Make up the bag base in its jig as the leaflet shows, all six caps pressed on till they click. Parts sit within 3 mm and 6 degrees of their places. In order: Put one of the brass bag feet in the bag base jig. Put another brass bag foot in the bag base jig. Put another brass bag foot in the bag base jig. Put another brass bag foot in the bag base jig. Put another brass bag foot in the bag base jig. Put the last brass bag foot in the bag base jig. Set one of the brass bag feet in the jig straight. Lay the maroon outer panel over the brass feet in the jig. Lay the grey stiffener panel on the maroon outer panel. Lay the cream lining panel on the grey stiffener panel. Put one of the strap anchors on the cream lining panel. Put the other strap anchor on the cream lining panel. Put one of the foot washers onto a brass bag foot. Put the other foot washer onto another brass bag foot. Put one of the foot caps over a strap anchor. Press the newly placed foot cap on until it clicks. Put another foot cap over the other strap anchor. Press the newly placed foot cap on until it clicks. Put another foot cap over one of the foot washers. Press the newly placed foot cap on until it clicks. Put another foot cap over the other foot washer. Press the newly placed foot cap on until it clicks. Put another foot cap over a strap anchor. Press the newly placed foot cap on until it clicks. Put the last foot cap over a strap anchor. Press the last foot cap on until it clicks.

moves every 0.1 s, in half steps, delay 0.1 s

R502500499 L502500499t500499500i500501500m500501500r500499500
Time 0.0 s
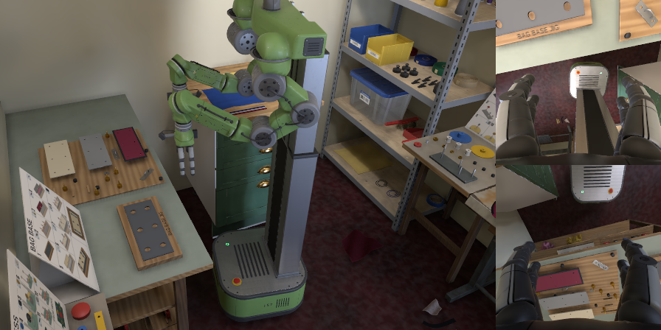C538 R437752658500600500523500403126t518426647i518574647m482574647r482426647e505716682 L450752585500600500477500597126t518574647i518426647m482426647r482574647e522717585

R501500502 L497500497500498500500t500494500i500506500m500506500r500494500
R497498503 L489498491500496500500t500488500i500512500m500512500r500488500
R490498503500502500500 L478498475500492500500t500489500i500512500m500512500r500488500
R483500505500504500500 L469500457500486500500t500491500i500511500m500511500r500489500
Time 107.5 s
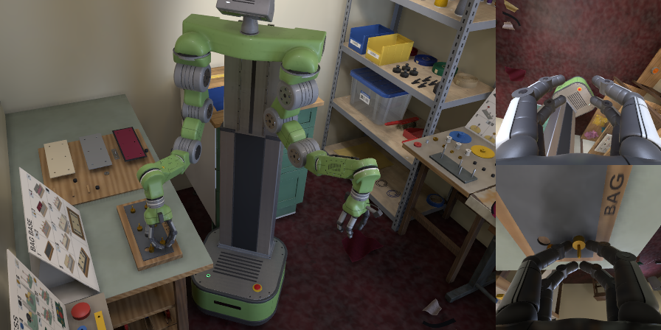C538 R438793516515594469590500543018t518484647i518518647m482509644r482492644e450755606 L602774524500600500428500431040t518528647i518472646m482472646r482528646e562737585

Rt500493500i500508500m500510502r500489502
Rt500493500i500508500m500509502r500490502
Rt500497500m500506501r500493501
Rt500501500m500504501r500496501
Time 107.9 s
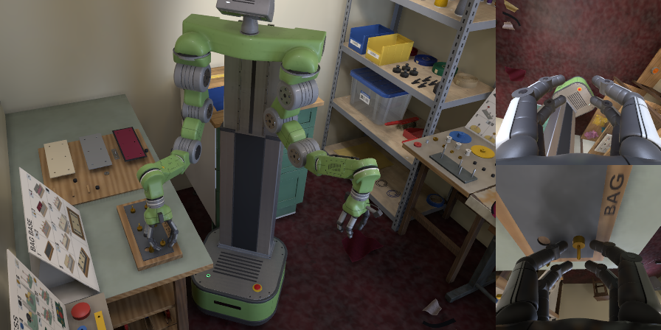C538 R438793516515594470590500543033t518476647i518526646m482519646r482481646e450755607 L602774524500600500428500431040t518528647i518472646m482472646r482528646e562737585

R501500502i500500501
Ri500496500
Rr500499500
Ri500495500
Ri500496500
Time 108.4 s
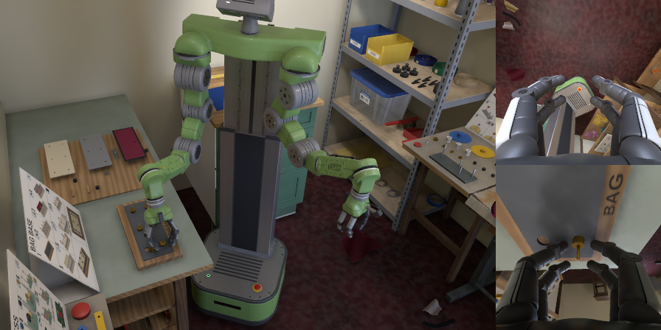C538 R438793516515594470590500543031t518478647i518525647m482522647r482479647e450755607 L602774524500600500428500431040t518528647i518472646m482472646r482528646e562737585

Ri500496500
hold
R500500500
R502500499t500505500i500495500m500495500r500505500
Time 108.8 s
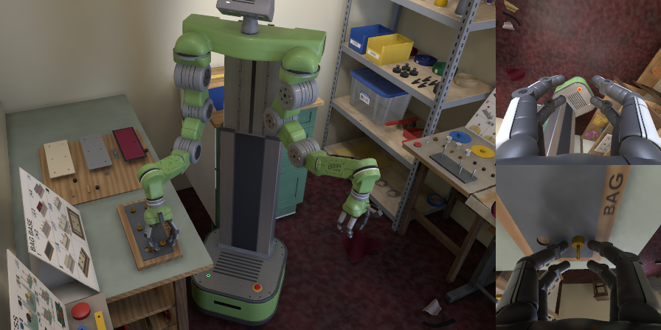C538 R438793516515594470590500543027t518478647i518521646m482522647r482478647e450755606 L602774524500600500428500431040t518528647i518472646m482472646r482528646e562737585

Rr500510500
Rt500505500i500495500m500495500r500505500
Rt500505500i500495500m500494500r500505500
Rt500505500i500495500m500495500r500503500
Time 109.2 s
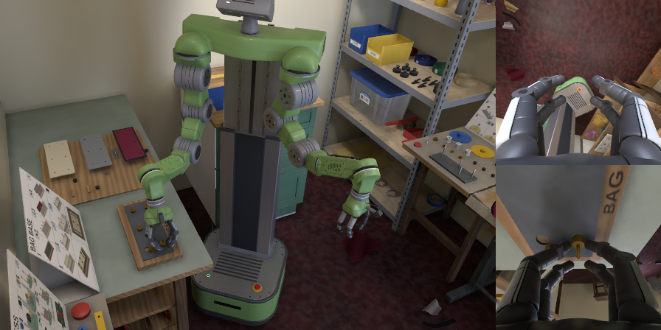C538 R438793516515594470590500543018t518483647i518517647m482517647r482485647e450755606 L602774524500600500428500431040t518528647i518472646m482472646r482528646e562737585

Rt500501499i500498499m500498499r500502499
Rt500504498i500493497m500495497r500506497
Rt500505497i500491496m500494497r500507497
Rt500506498i500491497m500494498r500506498
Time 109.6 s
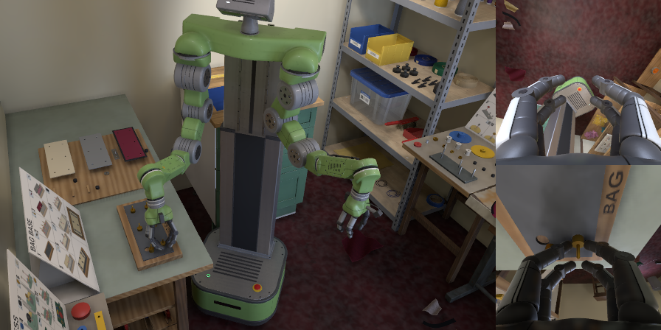C538 R438793516515594470590500543015t518484646i518516646m482511645r482489645e450755606 L602774524500600500428500431040t518528647i518472646m482472646r482528646e562737585

R501498502
R501496502t500505499i500493498m500499500r500501500
R500498500t500504499i500496499m500502501r500498501
hold
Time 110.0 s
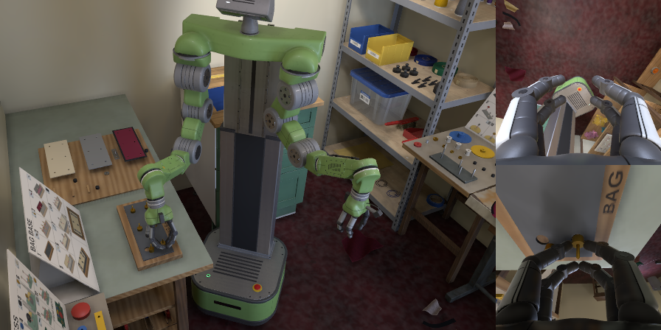C538 R438793516515594470590500543015t518485647i518515646m482508644r482493644e450755606 L602774524500600500428500431040t518528647i518472646m482472646r482528646e562737585

hold
R501500502t500502499i500497499
Rt500499500i500499500m500499500r500501500
Ri500501500m500500499r500500499
